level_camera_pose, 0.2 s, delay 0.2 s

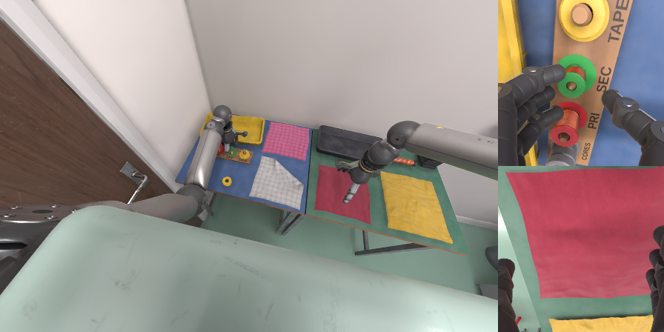R 416 653 306, -1 100 0, 26 0 97, 126, tips 0 -75 145, 23 74 147, 0 74 147, -23 74 147. L -97 695 545, 5 100 9, -18 10 -98, 44, tips 0 29 145, 23 -23 146, 0 -33 147, -23 -24 146. Base. Camera 777, 0 85 52, 100 0 0
R604663327499600500526500597126t500500500i500500500m500500500r500500500 L476674386505600509482510402044t500500500i500500500m500500500r500500500 B500500500

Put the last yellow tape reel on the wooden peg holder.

R604663326 L474675366502600504481505402067t500513500i500483500m500491499r500483500
